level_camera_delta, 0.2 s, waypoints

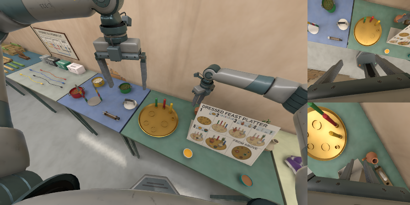R 308 564 490, -1 100 2, 92 1 38, 39. L -107 267 332, 0 100 0, 99 0 -10, 128. Base. Camera 738, 0 75 66, 100 0 0

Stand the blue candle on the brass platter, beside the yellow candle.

R563500483500498500500 L499500500500500500500 B500500501
